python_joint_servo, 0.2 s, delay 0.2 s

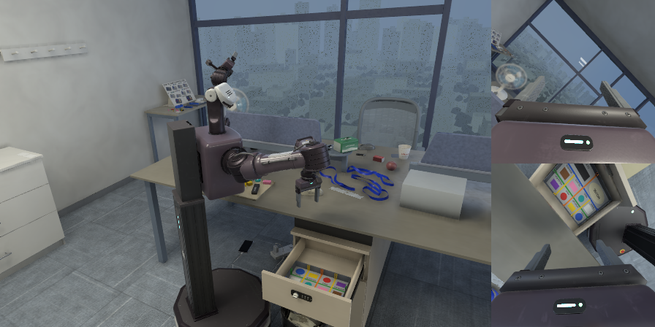R joints 114 49 -113 121 -78 11 68, 404 -193 396, 0 -1 -100, -100 -4 0, 90. L joints 77 58 -1 133 -1 -108 56, 295 441 999, 56 77 30, 46 -60 65, 110. Torso joints 596. Base. Camera -386 -1378 1179, 35 86 -38, 92 -40 -5
right.servo_j([1.990, 0.855, -1.977, 2.116, -1.365, 0.188, 1.186])
right.gripper.move(0.090)
left.servo_j([1.353, 1.006, -0.009, 2.323, -0.025, -1.890, 0.982])
left.gripper.move(0.110)
torso.move(0.596)
base.move(0.000, 0.000, 0.000)

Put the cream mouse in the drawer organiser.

right.servo_j([2.058, 0.553, -2.083, 1.873, -1.217, 0.323, 0.933])
left.servo_j([1.349, 1.005, -0.006, 2.325, -0.024, -1.890, 0.981])
